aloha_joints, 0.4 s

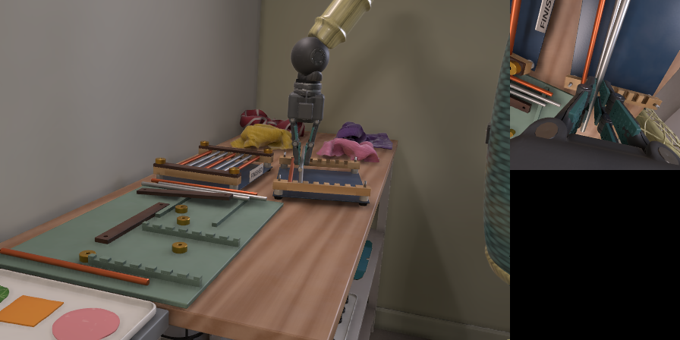R joints 142 28 16 123 -59 -37 117, 610 -243 105, 0 1 -100, -93 -36 -1, 10. Torso joints 673. Base. Camera 147 862 366, 46 -86 -24, -88 -48 5
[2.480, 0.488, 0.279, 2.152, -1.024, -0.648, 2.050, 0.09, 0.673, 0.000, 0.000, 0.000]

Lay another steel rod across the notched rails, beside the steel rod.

[2.493, 0.581, 0.186, 2.122, -1.069, -0.665, 1.923, 0.00, 0.674, 0.000, 0.000, 0.000]
